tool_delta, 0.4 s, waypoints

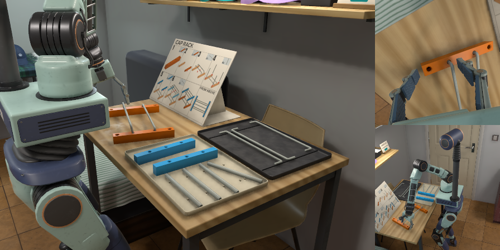R -301 451 1334, 29 95 10, 91 -30 29, 96. Base. Camera 498, 0 37 93, 100 0 0

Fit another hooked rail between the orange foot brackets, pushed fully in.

R500500466500500500500 B500500500
